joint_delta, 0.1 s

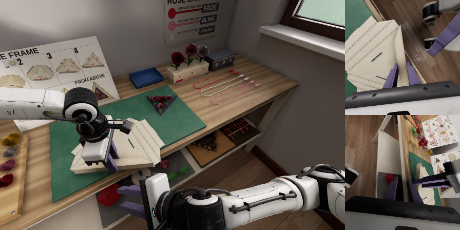R joints 41 27 -88 132 10 -59 -9, 297 114 801, 36 71 -60, 78 13 62, 32. L joints 102 37 -118 112 -89 67 -19, 408 159 794, 0 0 -100, -100 1 0, 28. Torso joints 302. Base. Head -6 46. Camera 150 -8 1272, 69 -7 -72, -10 -99 0

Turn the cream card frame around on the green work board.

R499501500499499501500500 L508513488500503494389497 B500500500
